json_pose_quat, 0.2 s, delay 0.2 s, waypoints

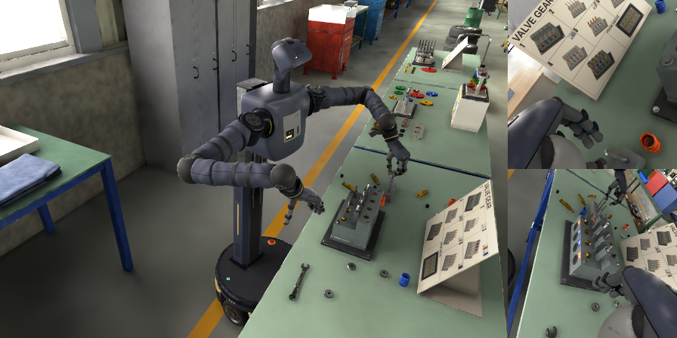R 420 -370 1089, 0 1 -100, 21 98 1, 96, tips 15 -12 123, 21 106 124, 4 106 125, -13 107 122, -28 104 102. L 500 253 999, 0 -1 -100, -96 29 0, 18, tips 15 -30 124, 24 -63 126, 6 -63 125, -10 -40 66, -21 -39 60. Base. Camera 883 -1178 1823, -54 66 -53, 76 65 3
{"right": {"position": [0.420, -0.370, 1.089], "rotation": [0.000, 0.106, 0.994, 0.003], "gripper": 0.096, "thumb": [0.015, -0.012, 0.123], "index": [0.021, 0.106, 0.124], "middle": [0.004, 0.106, 0.125], "ring": [-0.013, 0.107, 0.122], "little": [-0.028, 0.104, 0.102]}, "left": {"position": [0.500, 0.253, 0.999], "rotation": [0.002, 0.595, -0.804, 0.002], "gripper": 0.018, "thumb": [0.015, -0.030, 0.124], "index": [0.024, -0.063, 0.126], "middle": [0.006, -0.063, 0.125], "ring": [-0.010, -0.040, 0.066], "little": [-0.021, -0.039, 0.060]}, "base": [0.000, 0.000, 0.000]}

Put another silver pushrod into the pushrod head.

{"right": {"position": [0.420, -0.370, 1.090]}, "left": {"position": [0.499, 0.251, 0.980], "index": [0.024, -0.064, 0.126], "middle": [0.006, -0.064, 0.125], "ring": [-0.010, -0.041, 0.065], "little": [-0.021, -0.039, 0.059]}, "base": [0.000, 0.000, 0.001]}
